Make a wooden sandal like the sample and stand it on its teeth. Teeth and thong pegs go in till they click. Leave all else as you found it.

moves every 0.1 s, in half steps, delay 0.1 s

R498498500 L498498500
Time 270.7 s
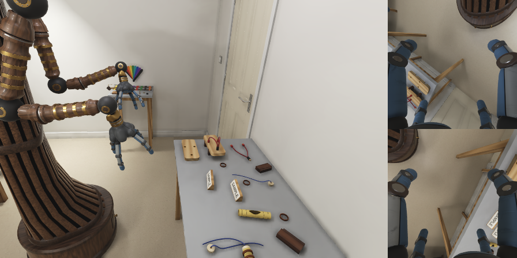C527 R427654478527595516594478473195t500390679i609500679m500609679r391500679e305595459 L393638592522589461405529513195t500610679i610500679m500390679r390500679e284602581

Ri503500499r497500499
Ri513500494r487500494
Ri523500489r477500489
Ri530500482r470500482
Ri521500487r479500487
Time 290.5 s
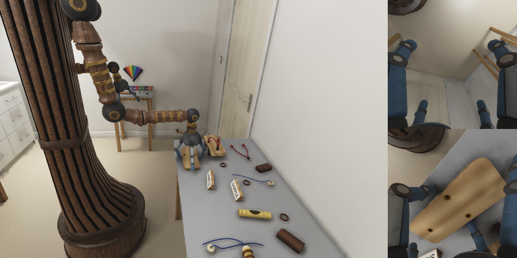C527 R504686520500600500599500512107t500437679i645500659m500563679r354500657e408601483 L371644647513594532402508516195t500610679i610500679m500390679r390500679e269569578

Rt500506500m500495500
Rt500506500m500495500
Rt500506500m500495500
Rt500506500m500495500
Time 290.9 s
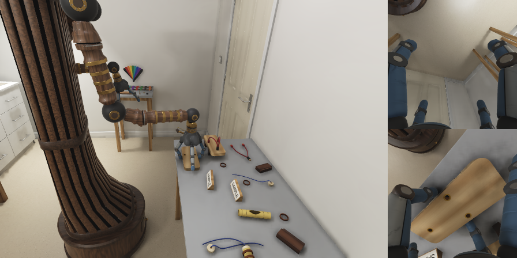C527 R504686520500600500599500512094t500444679i645500659m500558679r354500657e408601483 L371644647513594532402508516195t500610679i610500679m500390679r390500679e269569578

Rt500506500m500499500
Rt500504499i501500499m500494499r501500501
Rt500509497i498500502m500485496r506500505
Rt500514495i494500505m500476493r508500506
Rt500516495i491500507m500475493r508500506
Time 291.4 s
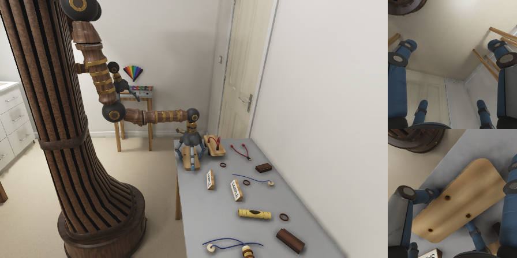C527 R504687520500600500599500512090t500447679i643500660m500557679r358500660e408601483 L371644647513594532402508516195t500610679i610500679m500390679r390500679e269569578

Rt500516495i491500507m500475493r508500506
Ri494500504r508500505
Ri498500502r508500505
Rr508500505
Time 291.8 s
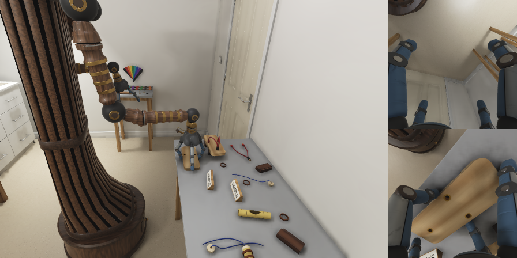C527 R504687520500600500599500512089t500448679i629500671m500556679r368500668e408601483 L371644647513594532402508516195t500610679i610500679m500390679r390500679e269569577

Ri501500499r507500504
Ri499500501r507500504
Ri496500502r507500504
R498496498
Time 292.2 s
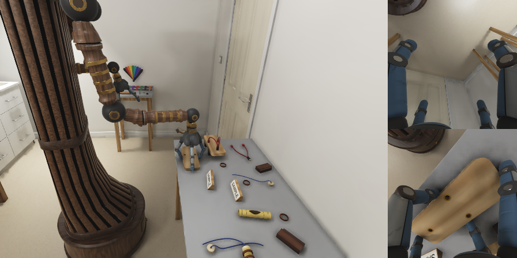C527 R504686520500600500599500512089t500448679i628500672m501556679r373500671e408601483 L371644647513594532402508516195t500610679i610500679m500390679r390500679e269569578

hold
Ri495500503m499475493r507500504
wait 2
R498486500
R498474496
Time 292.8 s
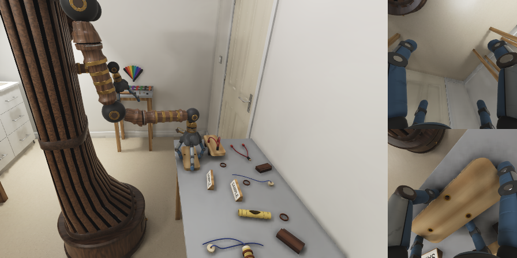C527 R504686520500600500599500512089t500448679i627500672m501556679r373500671e407601483 L371644647513594532402508516195t500610679i610500679m500390679r390500679e269569578

R499462484
R499454464
R500458434502498498500
R502470405
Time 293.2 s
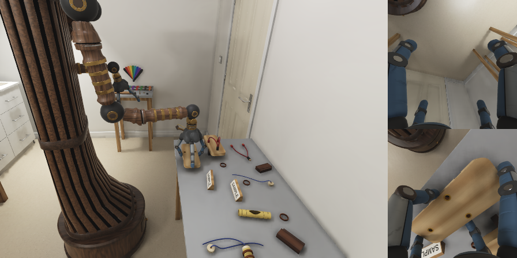C527 R504677514501600500599499513089t500448679i627500672m501556679r373500671e404602481 L371644647513594532402508516195t500610679i610500679m500390679r390500679e269569577

R502480387500500498500
R503488379
R503492377
R503496377498500500500
